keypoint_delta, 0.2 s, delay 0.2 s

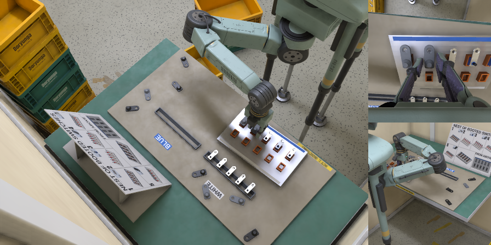R 159 1319 608, 0 100 0, 75 0 -66, 31. Base. Camera 1376, -7 90 44, 100 8 0

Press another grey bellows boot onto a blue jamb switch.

R500490500 B500500500
